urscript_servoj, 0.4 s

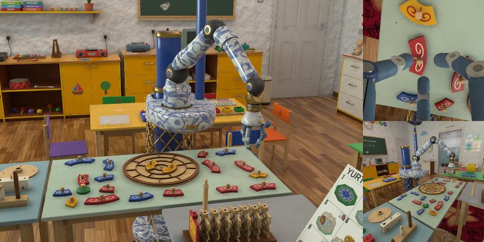R joints -28 43 -3 92 4 46 125, 497 218 873, -1 -1 -100, -21 -98 1, 32, tips 0 -24 146, 21 12 146, -21 12 147. Torso joints 532. Base. Camera 1965 -417 1480, -93 21 -31, 22 98 1
servoj([-0.4880, 0.7474, -0.0598, 1.6103, 0.0639, 0.8110, 2.1829])
rq_move(197)
set_thumb([0.000, -0.024, 0.146])
set_index([0.021, 0.012, 0.146])
set_middle([-0.021, 0.012, 0.147])
set_torso([0.532])
set_base([0.000, 0.000, 0.0000])

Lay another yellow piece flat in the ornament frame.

servoj([-0.5047, 0.9333, -0.0977, 1.3951, 0.1213, 0.8396, 2.3329])
set_base([0.000, 0.000, -0.0001])
